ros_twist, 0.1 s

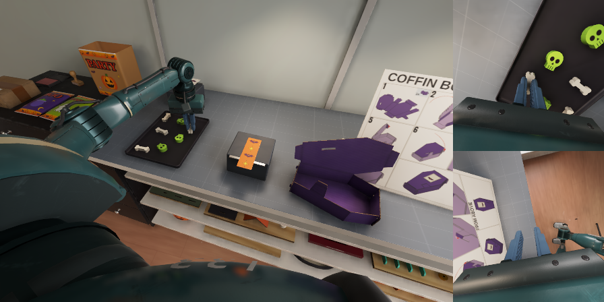R 507 -325 1013, -3 -19 -98, -97 -22 7, 24. L 522 454 862, 1 0 -100, -48 88 -1, 8. Base. Head 31 45. Camera 99 43 1304, 61 37 -70, 52 -85 0

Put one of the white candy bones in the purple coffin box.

right_twist: {linear: {x: 0.000, y: 0.000, z: 0.000}, angular: {x: 0.00, y: 0.00, z: 0.00}}
right_gripper: {position: 0.024}
left_twist: {linear: {x: -0.061, y: -0.172, z: 0.177}, angular: {x: -0.02, y: 0.00, z: -0.14}}
left_gripper: {position: 0.006}
cmd_vel: {linear: {x: 0.000, y: 0.000}, angular: {z: 0.00}}
head: {pan: 0.00, tilt: 0.00}
